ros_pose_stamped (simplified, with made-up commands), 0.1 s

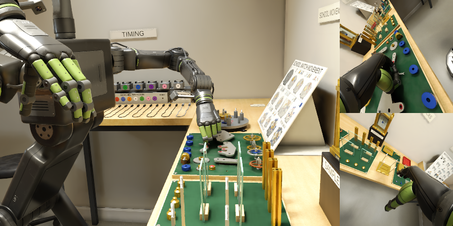R 350 -458 254, 0 0 -100, 100 0 0, 96, tips 15 -12 123, 21 106 124, 4 106 125, -13 107 122, -28 104 102. L 421 153 6, 12 -1 -99, -32 95 -5, 0, tips 17 -38 106, 19 -53 108, 7 -44 70, -10 -40 62, -21 -39 56. Base. Camera 683 -835 344, -36 91 -21, 93 35 -5
right_pose: {position: {x: 0.3496, y: -0.4580, z: 0.2540}, orientation: {x: -0.707, y: -0.707, z: 0.000, w: 0.001}}
right_gripper: {position: 0.0960}
right_thumb: {thumb_x: 0.0149, thumb_y: -0.0120, thumb_z: 0.1231}
right_index: {index_x: 0.0211, index_y: 0.1056, index_z: 0.1242}
right_middle: {middle_x: 0.0040, middle_y: 0.1063, middle_z: 0.1253}
right_ring: {ring_x: -0.0125, ring_y: 0.1067, ring_z: 0.1216}
right_little: {little_x: -0.0281, little_y: 0.1044, little_z: 0.1022}
left_pose: {position: {x: 0.4213, y: 0.1530, z: 0.0059}, orientation: {x: -0.163, y: 0.985, z: -0.017, w: 0.057}}
left_gripper: {position: 0.0000}
left_thumb: {thumb_x: 0.0174, thumb_y: -0.0380, thumb_z: 0.1062}
left_index: {index_x: 0.0190, index_y: -0.0526, index_z: 0.1080}
left_middle: {middle_x: 0.0068, middle_y: -0.0438, middle_z: 0.0695}
left_ring: {ring_x: -0.0096, ring_y: -0.0402, ring_z: 0.0618}
left_little: {little_x: -0.0213, little_y: -0.0394, little_z: 0.0561}
base: {forward: 0.0000, left: 0.0000, turn_left: 0.000}

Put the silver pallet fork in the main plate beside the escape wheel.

right_pose: {position: {x: 0.3497, y: -0.4578, z: 0.2541}, orientation: {x: -0.707, y: -0.707, z: 0.000, w: 0.001}}
left_pose: {position: {x: 0.4214, y: 0.1533, z: 0.0052}, orientation: {x: -0.164, y: 0.985, z: -0.016, w: 0.056}}
left_thumb: {thumb_x: 0.0175, thumb_y: -0.0409, thumb_z: 0.1050}
left_index: {index_x: 0.0192, index_y: -0.0502, index_z: 0.1070}
left_middle: {middle_x: 0.0068, middle_y: -0.0437, middle_z: 0.0681}
left_ring: {ring_x: -0.0096, ring_y: -0.0411, ring_z: 0.0603}
left_little: {little_x: -0.0212, little_y: -0.0398, little_z: 0.0554}
base: {forward: -0.0001, left: 0.0001, turn_left: 0.000}
